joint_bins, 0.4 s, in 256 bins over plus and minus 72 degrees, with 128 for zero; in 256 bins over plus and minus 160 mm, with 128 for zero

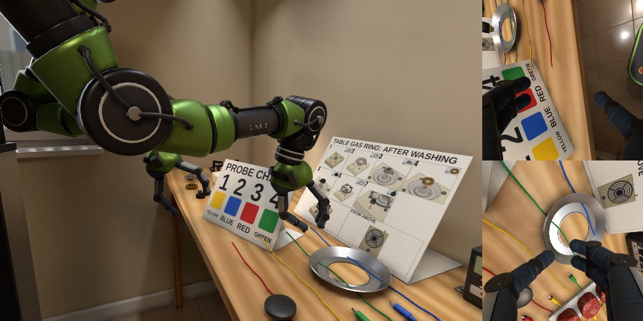R joints -33 27 69 10 -107 42, 574 71 114, 42 -6 -90, 90 -12 43, 19, tips 0 -19 145, 12 17 147, -12 17 148. L joints -9 -36 135 9 -103 8, 298 162 136, 56 -15 -82, -83 -5 -56, 77, tips 0 48 146, 12 -47 147, -12 -47 147. Torso joints 807. Base. Camera 384 -463 359, 6 98 -19, 100 -6 1

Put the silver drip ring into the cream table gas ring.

130 132 108 130 139 123 33 128 129 129 128 128 128 128 127 127 128 128 128 128 128 128 157 128 128 128 128 128 128 128 128 128 128 128 128 128
